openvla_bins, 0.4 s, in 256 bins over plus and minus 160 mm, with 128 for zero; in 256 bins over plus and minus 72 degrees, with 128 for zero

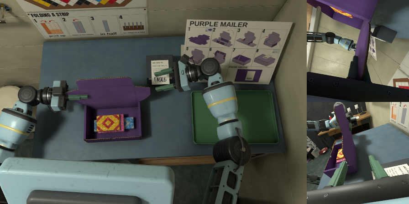R 20 -81 1034, -93 20 32, -6 -92 40, 55. L -268 -27 1030, 100 -2 9, -5 -90 43, 3. Base. Camera 1945, -1 -30 -95

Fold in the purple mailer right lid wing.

111 110 133 126 120 131 128 128 128 128 128 128 128 11 128 128 128
